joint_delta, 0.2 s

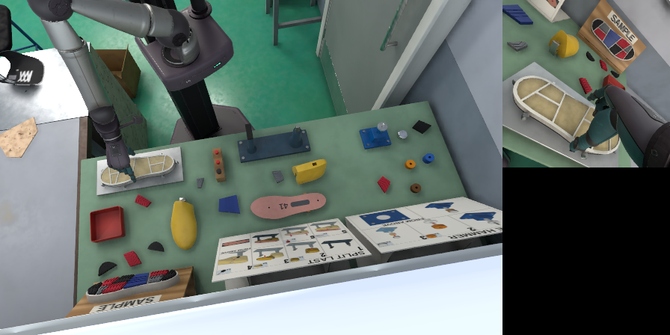R joints 91 45 16 121 107 21 -162, 245 -364 904, 0 -1 -100, 91 -41 1, 64, tips 15 -7 124, 15 101 125, 6 44 73, -10 40 64, -22 40 57. Torso joints 780. Base. Camera 878 -188 1999, -32 15 -93, 56 83 -6

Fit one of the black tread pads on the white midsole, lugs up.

R379456434485604492445501t500500500i500500500m500500501r500500501l500500502 B500500500
